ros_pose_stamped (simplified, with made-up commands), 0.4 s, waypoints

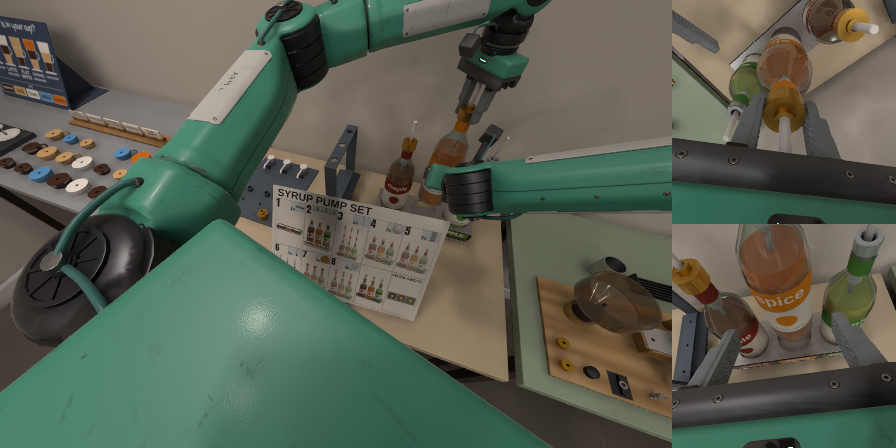R 614 68 290, 77 23 -59, 28 -96 -1, 90. L 705 96 396, 0 -1 -100, 54 84 -1, 37. Base. Head 35 54. Camera 118 43 691, 47 33 -82, 57 -82 0
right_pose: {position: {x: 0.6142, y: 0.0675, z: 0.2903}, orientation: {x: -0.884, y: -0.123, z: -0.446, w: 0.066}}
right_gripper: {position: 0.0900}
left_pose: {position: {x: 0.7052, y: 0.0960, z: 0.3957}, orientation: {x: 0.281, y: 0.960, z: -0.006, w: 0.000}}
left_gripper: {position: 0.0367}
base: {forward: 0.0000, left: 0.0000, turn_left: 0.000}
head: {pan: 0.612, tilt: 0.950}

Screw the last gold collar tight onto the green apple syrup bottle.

right_pose: {position: {x: 0.6134, y: 0.0679, z: 0.2905}, orientation: {x: -0.884, y: -0.123, z: -0.446, w: 0.066}}
left_pose: {position: {x: 0.7027, y: 0.0986, z: 0.3900}, orientation: {x: 0.258, y: 0.966, z: -0.006, w: 0.000}}
left_gripper: {position: 0.0266}
